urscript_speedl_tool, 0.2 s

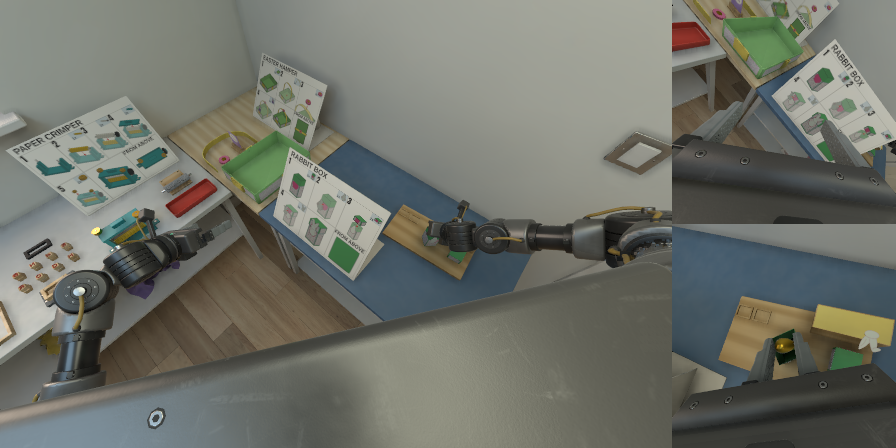R 354 756 445, 9 80 60, 99 0 -16, 26. L -348 602 356, 31 56 77, 93 -35 -12, 110. Camera 1625, 0 86 52, 100 0 0

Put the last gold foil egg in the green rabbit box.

speedl(in_tool([-0.005, 0.000, 0.006, 0.00, 0.00, 0.00]), a=5) # right
rq_move(202) # right
speedl(in_tool([0.000, 0.000, 0.000, 0.00, 0.00, 0.00]), a=5) # left
rq_move(0) # left
